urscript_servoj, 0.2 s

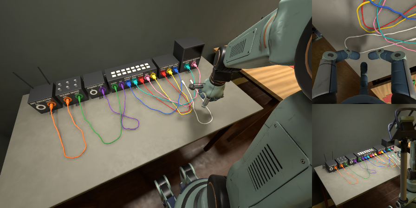R joints 32 -4 125 6 41 17, 304 -198 114, 10 -10 -99, 59 -79 14, 23, tips 0 -19 132, 17 10 133, -17 10 132. Torso joints 166. Base. Camera 48 180 589, 56 -25 -79, -41 -91 0
servoj([0.5596, -0.0670, 2.1868, 0.1113, 0.7214, 0.3049])
rq_move(214)
set_thumb([0.000, -0.019, 0.132])
set_index([0.017, 0.010, 0.133])
set_middle([-0.017, 0.010, 0.132])
set_torso([0.166])
set_base([0.000, 0.000, 0.0000])

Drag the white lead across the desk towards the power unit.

servoj([0.5613, -0.0539, 2.1884, 0.0984, 0.7858, 0.5279])
set_thumb([0.000, -0.020, 0.133])
set_base([0.000, 0.000, -0.0002])
